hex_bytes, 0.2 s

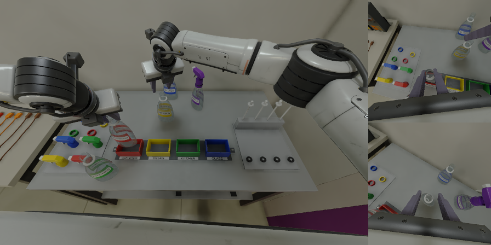R -98 360 474, -21 87 45, 91 0 42, 55. L -244 346 290, -17 86 48, 95 0 33, 26. Base. Head 3 52. Camera 1324, 0 79 62, 100 0 0

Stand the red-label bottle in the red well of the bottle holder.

80080080080080080091E7CD8057E67FB7FC815D63800800800800800
